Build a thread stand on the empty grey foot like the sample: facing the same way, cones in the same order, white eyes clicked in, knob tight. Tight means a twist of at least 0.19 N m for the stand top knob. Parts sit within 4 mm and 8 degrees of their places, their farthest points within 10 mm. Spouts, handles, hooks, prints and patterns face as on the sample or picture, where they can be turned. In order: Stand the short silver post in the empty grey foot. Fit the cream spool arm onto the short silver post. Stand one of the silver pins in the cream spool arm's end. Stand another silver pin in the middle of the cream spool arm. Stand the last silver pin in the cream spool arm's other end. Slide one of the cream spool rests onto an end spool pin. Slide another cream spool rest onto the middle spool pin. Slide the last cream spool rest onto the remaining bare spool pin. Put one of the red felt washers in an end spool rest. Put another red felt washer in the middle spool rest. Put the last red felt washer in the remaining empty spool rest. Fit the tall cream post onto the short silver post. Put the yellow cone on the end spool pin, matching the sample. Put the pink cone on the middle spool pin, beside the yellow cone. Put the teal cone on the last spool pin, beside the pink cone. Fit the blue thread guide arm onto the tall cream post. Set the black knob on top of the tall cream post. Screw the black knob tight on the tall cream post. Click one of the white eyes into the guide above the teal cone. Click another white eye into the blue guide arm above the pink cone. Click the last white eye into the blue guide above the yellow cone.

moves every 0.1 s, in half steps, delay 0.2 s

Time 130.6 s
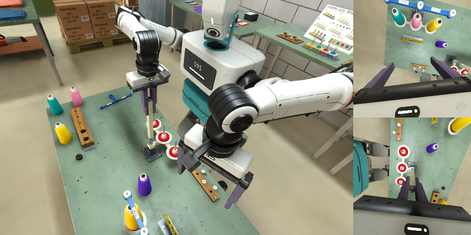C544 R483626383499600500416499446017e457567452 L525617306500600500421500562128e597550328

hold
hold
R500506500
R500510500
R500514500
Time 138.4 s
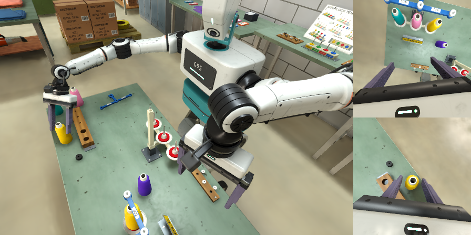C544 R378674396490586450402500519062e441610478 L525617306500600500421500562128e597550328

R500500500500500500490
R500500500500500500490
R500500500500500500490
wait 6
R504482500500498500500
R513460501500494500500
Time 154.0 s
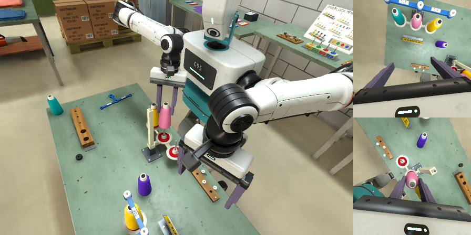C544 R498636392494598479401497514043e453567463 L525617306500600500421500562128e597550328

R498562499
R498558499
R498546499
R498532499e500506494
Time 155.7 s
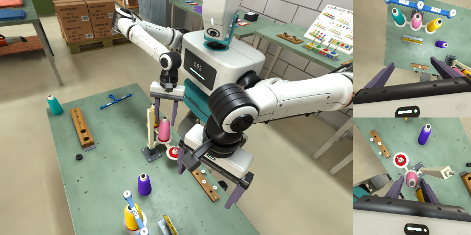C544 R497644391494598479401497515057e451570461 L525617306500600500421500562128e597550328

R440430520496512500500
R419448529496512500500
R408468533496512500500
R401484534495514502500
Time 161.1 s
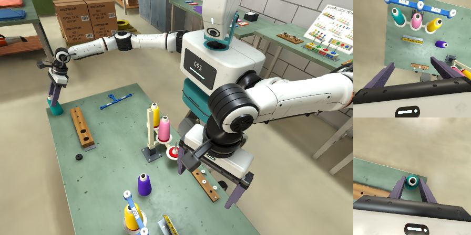C544 R346674444461587468437500577045e441607495 L525617306500600500421500562128e597550328

R500500500500502500490
R500500500500502500490
hold
hold
hold
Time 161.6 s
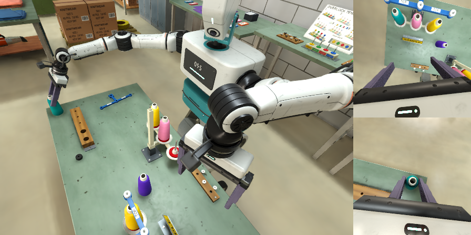C544 R346674444461587469437500578045e441607495 L525617306500600500421500562128e597550328

hold
R506480496500496500500
R514460488500494500500
R533444468500490500500
R553440446500486500500e503460529 Le500502500
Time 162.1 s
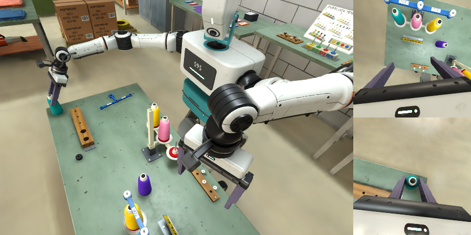C544 R347670443462586468436500577045e441605497 L525617306500600500421500562128e597550328

R566446436500484500500
R570454432500484500500
R571460428500484500500
R573462429500482500500
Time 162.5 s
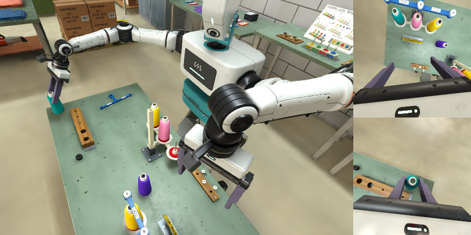C544 R361658430464586464428499569045e442598503 L525617306500600500421500562128e597550328

R573462429500482500500
R574466427498484499500
R575468425498484499500
R575468425500484500500
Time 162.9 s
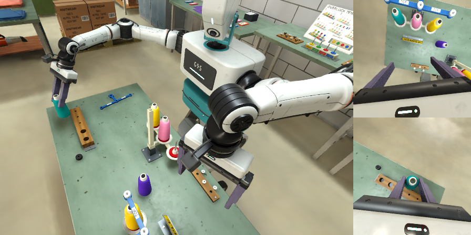C544 R377650414469586460420499559045e442594502 L525617306500600500421500562128e597550328

R574468427500484500500e498478473
R574470427500482500500e499474467
R576472428500482500500
R578472428500484500500
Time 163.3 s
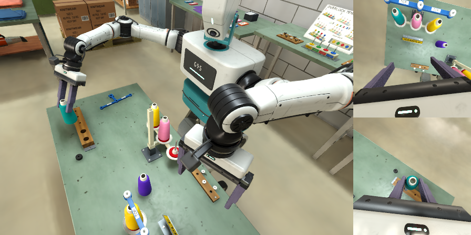C544 R394644398474586456413498549045e442589497 L525617306500600500421500562128e597550328

R577472430497484501500
R579472431497484501500
R582472433500484500500
R585472436500484500500
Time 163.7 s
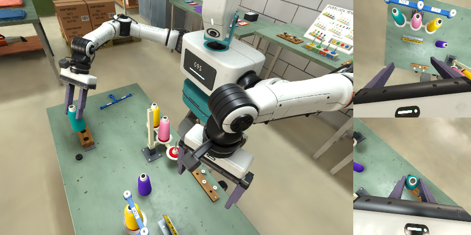C544 R411638383479585453407498538045e442586488 L525617306500600500421500562128e597550328

R586474440500482500500
R589474444498482499500
R591474447497484501500
R594474452499484502500e513474460
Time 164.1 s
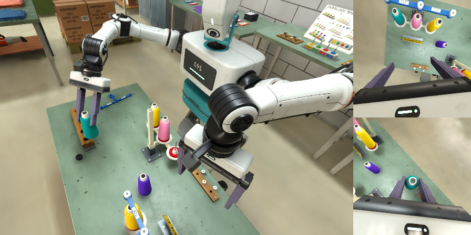C544 R430632370485586451403498526045e443582478 L525617306500600500421500562128e597550328

R598478458500484500500e514474460
R601480466498484499500e515476465
R603480476498484499500e514480471
R606480486500482500500
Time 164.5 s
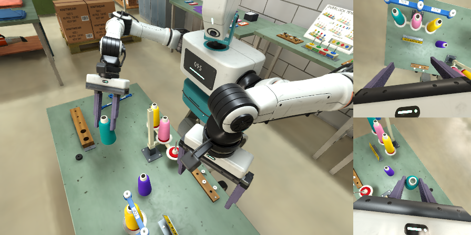C544 R452627361490585448401497514045e446577469 L525617306500600500421500562128e597550328

R607486497500482500500
R606490510498484499500
R606492521498484499500
R604496526500484500500
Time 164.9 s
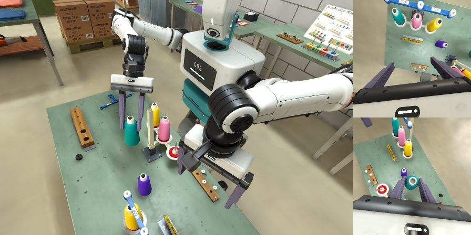C544 R475624360496585447400496501045e449573465 L525617306500600500421500562128e597550328

R603500528500484500500
R605506529500482500500
R600518526500484500500
R588526524500486500500e514488476
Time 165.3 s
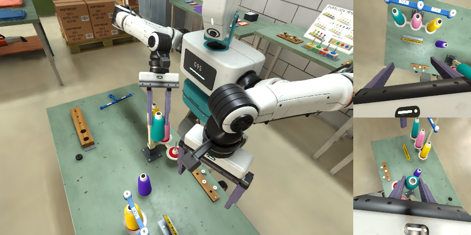C544 R498624366502584446401496489045e451569463 L525617306500600500421500562128e597550328

R557532515500488500500e508498482
R526530506501492498500e500508489
R507520503
hold
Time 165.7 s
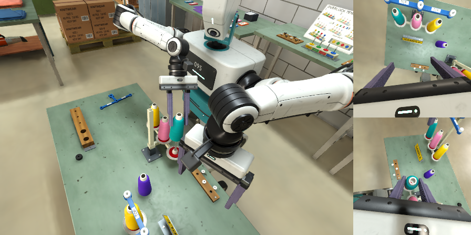C544 R511630370507584447402496481045e453568459 L525617306500600500421500562128e597550328

R500500500
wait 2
R500506500499500502500
R501514498
R501516498501500503500
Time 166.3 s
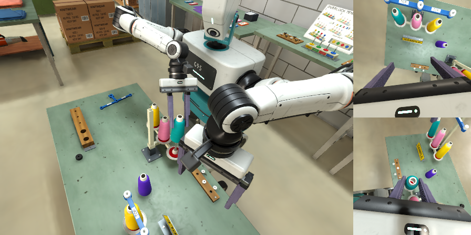C544 R511631370507584447402496480045e453569458 L525617306500600500421500562128e597550328

R500518500
R498526499500500500500
R498538499
R496552498
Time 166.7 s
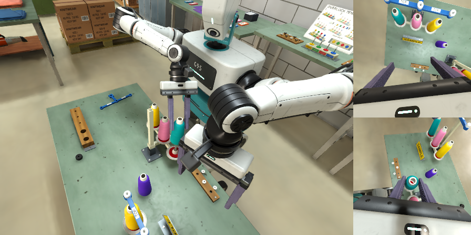C544 R512635370506585447402494480045e453571457 L525617306500600500421500562128e597550328

R497562497
R498558499
R500544500
R498530499
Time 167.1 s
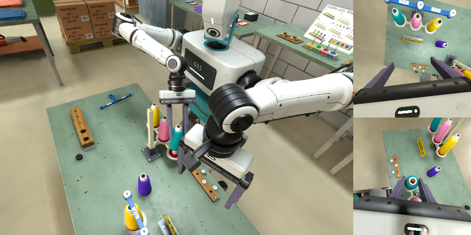C544 R511647369506585447402495480045e452577454 L525617306500600500421500562128e597550328

R498522499500500500512
hold
hold
R500502500
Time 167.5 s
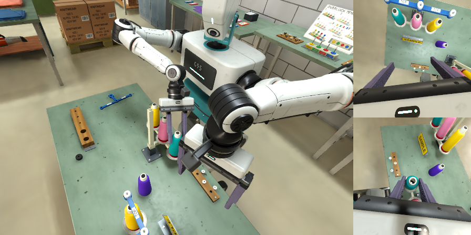C544 R511653369506584447402495480045e451580453 L525617306500600500421500562128e597550328

hold
hold
hold
R500480500e505482504
R500458500
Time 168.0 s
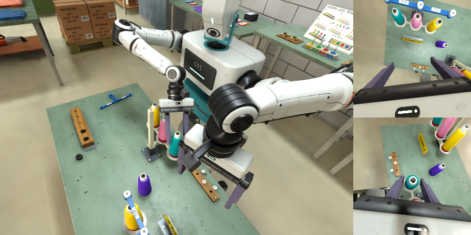C544 R511653369506585447402495480057e451580453 L525617306500600500421500562128e597550328

R498438504502498501500
R494432515504496500500
R480440548506494500500
R469456580508492501500
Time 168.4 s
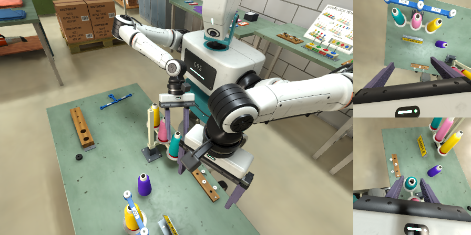C544 R511643370507585448402495479057e452573457 L525617306500600500421500562128e597550328

R461476599510490502500
R457492603512490503500
R458502606513490501500e485512604
R458506606513490501500
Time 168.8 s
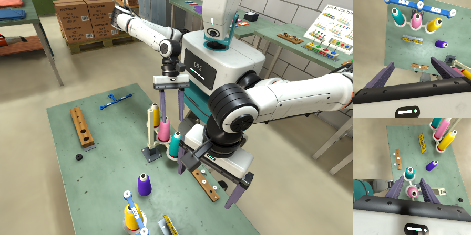C544 R503635387509588453404495473057e446573477 L525617306500600500421500562128e597550328

R454512604514488504500
R452516604514488504477
R449520600512490503500
R446524599512490503500e522538607
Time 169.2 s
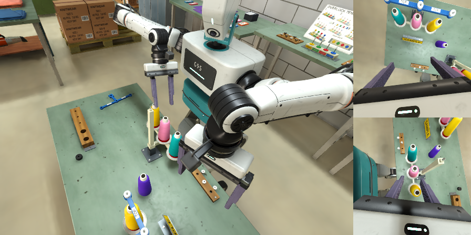C544 R493636410510592462406496465057e445579501 L525617306500600500421500562128e597550328

R440528596514490504500e530536604
R435532592513490505500
R431536586513490505500
R427538582513490505500
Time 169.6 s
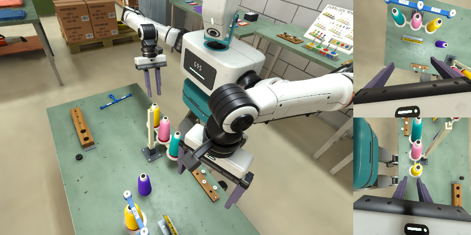C544 R481641431511595470409497458034e451588525 L525617306500600500421500562128e597550328

R424542579513490505500
R422546573511490505500
R419548568511490505500
R417550565513490505500
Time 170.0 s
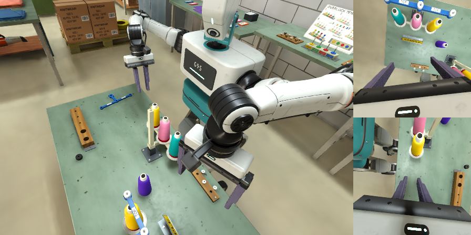C544 R465649448510597478413498450034e460596538 L525617306500600500421500562128e597550328

R416552560512490507500
R415552558512490507500
R414554555510490506500
R414556555510490506500
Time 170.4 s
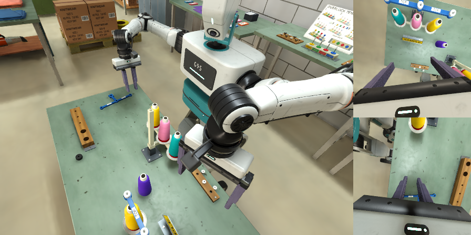C544 R447660461508599486417499444034e464599543 L525617306500600500421500562128e597550328

R417560554510490508500
R420562551511490509500e492500492 Le498500499
R426566547511490509500
R433566541510492508500
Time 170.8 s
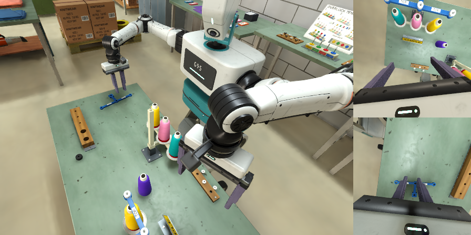C544 R429672473505600494422500437034e463600542 L525617306500600500421500562128e597550328

R456560527507494505500
R478542512502496505500
R494522504
R499506502501500503500
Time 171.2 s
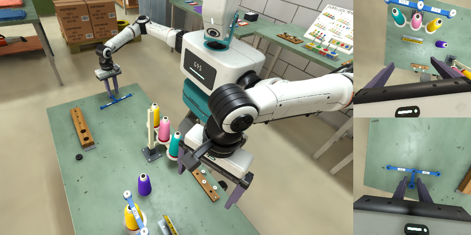C544 R417686480501600500426501433034e460602539 L525617306500600500421500562128e597550328

hold
hold
hold
R500512500
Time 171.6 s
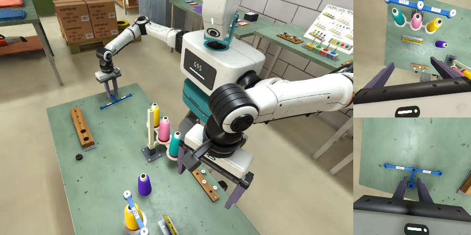C544 R416687481500600500426500432034e460602539 L525617306500600500421500562128e597550328

R498524499
R498528499501500498500
R500522500
R500512500
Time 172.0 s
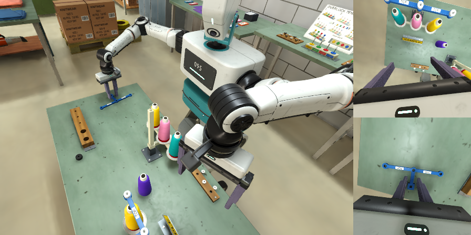C544 R416691481500600500426500432034e459603538 L525617306500600500421500562128e597550328

hold
hold
R502500501500500500467
hold
hold
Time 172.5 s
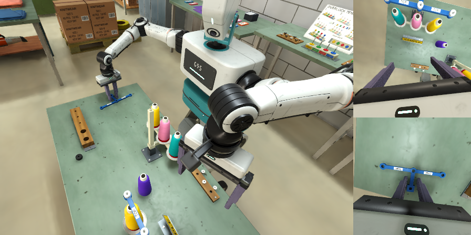C544 R416693481500600500426500432034e459603538 L525617306500600500421500562128e597550328

hold
hold
hold
hold
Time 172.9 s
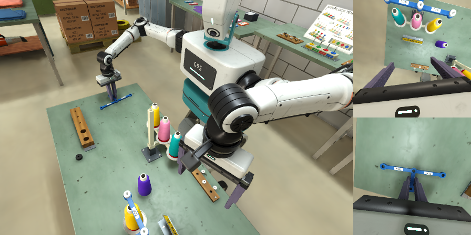C544 R416693481500600500426500432012e459603538 L525617306500600500421500562128e597550328

hold
R501478498500496500500
R502452494500490500500
R511424483500482500500
R523408471500474500500
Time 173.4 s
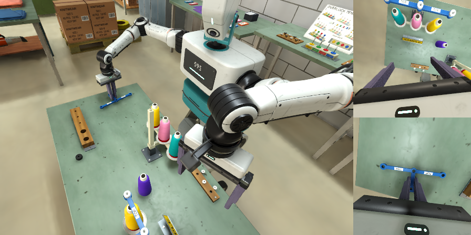C544 R416688480500600500429500430012e460603539 L525617306500600500421500562128e597550328

R533406457500472500500
R541412448499472497500
R544418441501470498500e481472477
R549424436500472500500e475474468
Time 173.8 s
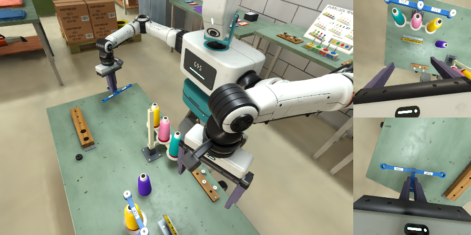C544 R423668472500600500444500417012e459599538 L525617306500600500421500562128e597550328

R552428433500472500500e472476462
R555434432499472497500e470472453
R556436428499472497500
R557438426500472500500
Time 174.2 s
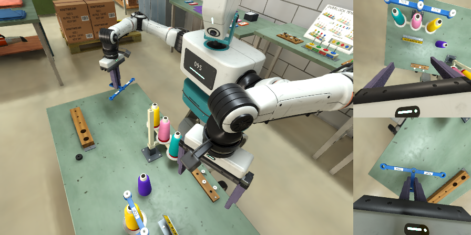C544 R435652458500600500464500407012e453593530 L525617306500600500421500562128e597550328

R557440426500470500500
R557444426499470497500
R558446424499472497500e480458424
R560446423498472499500e486454420
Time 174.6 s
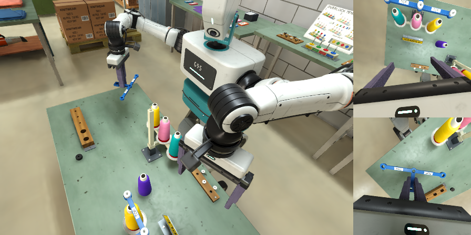C544 R447639441500600500486500401012e447586515 L525617306500600500421500562128e597550328

R560446423498472499500
R560448423500472500500
R560450423500472500500
R561450421498472499500
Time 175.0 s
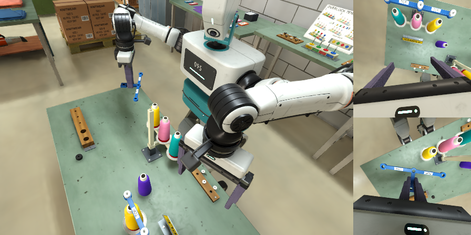C544 R461627425500600501507501400012e445576496 L525617306500600500421500562128e597550328

R561452421499472497500e518462410
R562456420498472499500e526458411
R563460418498470499500e539450417
R563466418498470499500e545454417
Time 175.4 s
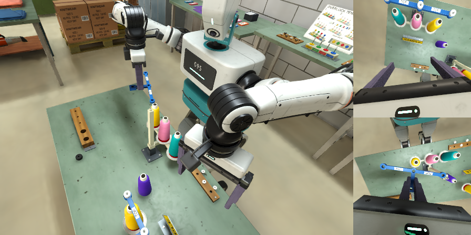C544 R475616408500600501528501404012e449568475 L525617306500600500421500562128e597550328

R562482420498472499500
R558498424498474499500
R538518451498482499500
R517528479497490501500
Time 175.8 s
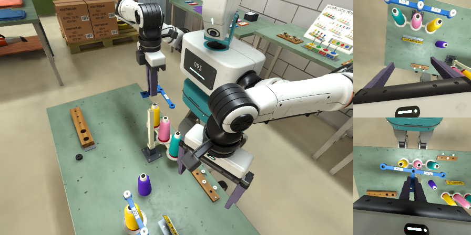C544 R488612390501600501549501413012e458562456 L525617306500600500421500562128e597550328

R504520495
R500508500500498500500
hold
hold
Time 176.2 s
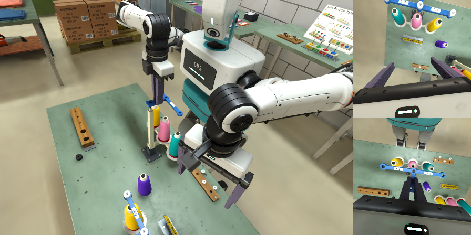C544 R491616387500600500553500415012e459563454 L525617306500600500421500562128e597550328

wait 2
R498504499
R498510499500502500500
R499514502
R499514502
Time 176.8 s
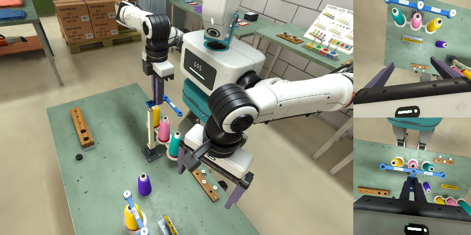C544 R491617387500600500553500415012e458564454 L525617306500600500421500562128e597550328

R498516499
R498518499
R500518500
R500516500500500500515
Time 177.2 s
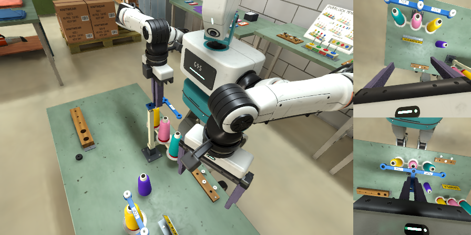C544 R490620387500600500552500415012e457566454 L525617306500600500421500562128e597550328

R500510500
hold
hold
hold
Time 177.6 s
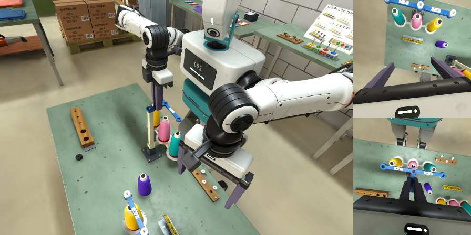C544 R490623387500600500552500415022e457567453 L525617306500600500421500562128e597550328

hold
R500482500501504498500
R496464500502510496500
R476458496502520494500
